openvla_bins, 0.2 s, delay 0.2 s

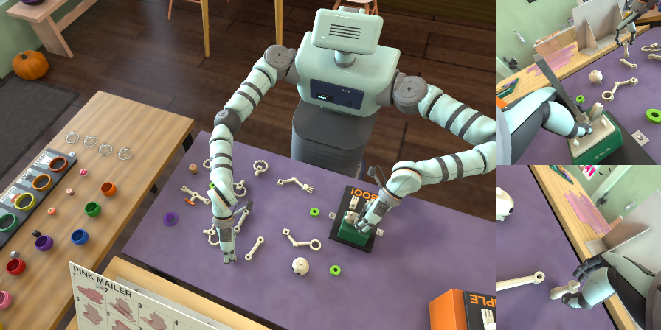R -51 270 1066, 6 56 83, -2 83 -56, 34, tips 13 16 105, 18 62 105, 3 62 105. L 342 173 1055, -25 40 88, 42 -77 47, 21, tips 12 -23 106, 18 -57 107, 3 -57 108. Base. Camera 1098, -7 -56 -82

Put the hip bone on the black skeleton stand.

128 128 128 128 128 128 106 128 128 128 128 128 128 128 128 128 128 128 128 128 128 128 19 128 128 128 128 128 128 128 128 128 128 128 128
